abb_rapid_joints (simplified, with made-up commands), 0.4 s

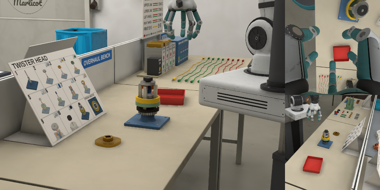R joints 14 -1 115 0 65 9, 468 -100 333, 0 0 -100, 92 -38 0, 84, tips 0 -56 147, 44 -14 147, 27 38 147, -27 38 147, -44 -14 147. Torso joints 745. Camera -504 1169 490, 66 -71 -24, -73 -68 1
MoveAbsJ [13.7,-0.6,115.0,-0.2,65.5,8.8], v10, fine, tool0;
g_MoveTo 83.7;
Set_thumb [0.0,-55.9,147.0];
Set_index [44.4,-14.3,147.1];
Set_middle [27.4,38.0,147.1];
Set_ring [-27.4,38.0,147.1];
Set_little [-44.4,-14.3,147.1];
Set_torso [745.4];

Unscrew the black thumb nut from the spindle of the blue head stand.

MoveAbsJ [6.0,2.8,112.7,0.3,64.4,56.1], v200, fine, tool0;
g_MoveTo 58.6;
Set_thumb [0.0,-39.2,147.1];
Set_index [32.9,-11.2,147.1];
Set_middle [20.2,28.1,147.1];
Set_ring [-20.3,28.1,147.1];
Set_little [-32.9,-11.1,147.1];
